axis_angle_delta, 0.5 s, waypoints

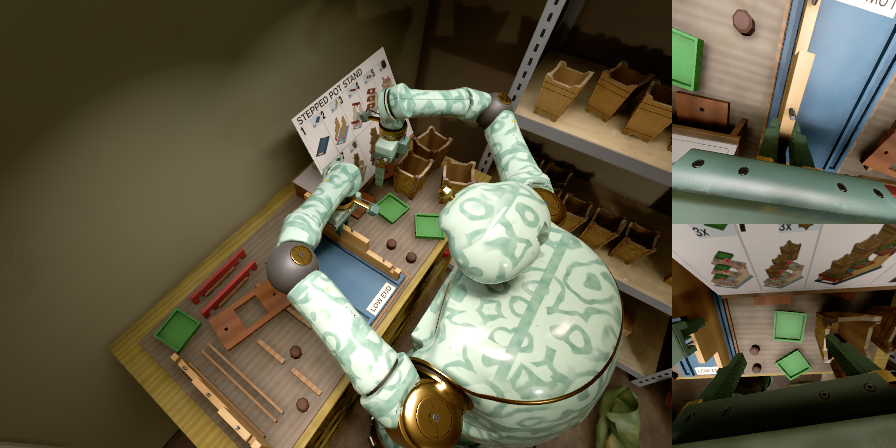R 477 -259 1012, -1 0 -100, 18 -98 0, 110. L 497 -72 911, 1 0 -100, 0 100 0, 14. Base. Camera 148 371 1739, 37 -44 -82, -79 -61 -3

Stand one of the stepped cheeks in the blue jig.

right position: 0.0 0.0 0.1; rotation: 0.94 0.31 0.13 0.1
left position: 0.1 0.0 -0.2; rotation: 0.14 -0.69 0.71 0.2; gripper: 4.1
base: 0.0 -0.1 0.0
